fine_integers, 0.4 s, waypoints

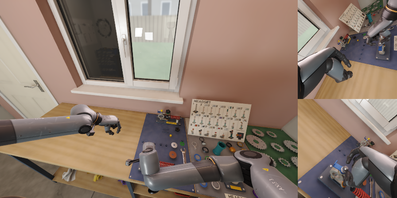R 416 65 116, 1 1 -100, 99 10 1, 11, tips 13 27 107, 26 64 109, 6 44 75, -13 41 66. L 468 264 232, 0 -1 -100, -73 68 -1, 3, tips 17 -32 123, 25 -60 125, 6 -44 75, -13 -40 66. Base. Camera 136 10 730, 81 12 -58, 15 -99 0
41597,6524,11557,21028,23333,176,1104,1342,2650,10741,2557,6449,10856,560,4360,7478,-1314,4057,6633,46835,26449,23230,-12515,28796,-116,316,1705,-3240,12325,2469,-6020,12464,560,-4393,7463,-1309,-4002,6644,0,0,0

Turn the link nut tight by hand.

39709,7883,11534,21011,23339,187,963,1871,2805,10742,2534,6468,10896,560,4354,7467,-1336,4065,6584,46857,26719,23151,-12519,28808,-148,374,1712,-3284,12335,2512,-6021,12465,560,-4395,7475,-1317,-4015,6613,-7,0,16
